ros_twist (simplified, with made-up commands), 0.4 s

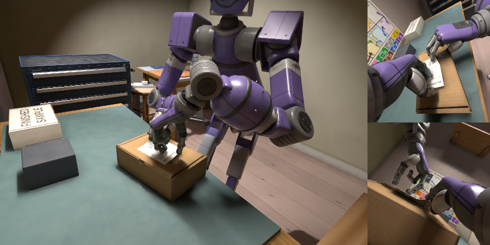R 468 -19 101, 81 -1 -59, 59 -5 81, 0, tips 15 43 123, 24 54 125, 6 54 124, -10 43 56. L 497 68 112, -3 10 -99, -25 96 10, 31, tips 15 -24 125, 24 -70 126, 7 -70 125, -10 -40 66. Base. Camera 893 386 419, -75 -53 -41, -59 80 5

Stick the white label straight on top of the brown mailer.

right_twist: {linear: {x: 0.000, y: 0.000, z: 0.000}, angular: {x: 0.00, y: 0.00, z: 0.00}}
right_gripper: {position: 0.000}
right_thumb: {thumb_x: 0.000, thumb_y: 0.000, thumb_z: 0.000}
right_index: {index_x: 0.000, index_y: 0.000, index_z: 0.000}
right_middle: {middle_x: 0.000, middle_y: 0.000, middle_z: 0.000}
right_ring: {ring_x: 0.000, ring_y: 0.000, ring_z: 0.000}
left_twist: {linear: {x: -0.002, y: -0.002, z: -0.036}, angular: {x: 0.00, y: 0.00, z: 0.00}}
left_gripper: {position: 0.031}
left_thumb: {thumb_x: 0.000, thumb_y: 0.000, thumb_z: 0.000}
left_index: {index_x: 0.000, index_y: 0.000, index_z: 0.000}
left_middle: {middle_x: 0.000, middle_y: 0.000, middle_z: 0.000}
left_ring: {ring_x: 0.000, ring_y: 0.000, ring_z: 0.000}
cmd_vel: {linear: {x: 0.000, y: 0.000}, angular: {z: 0.000}}
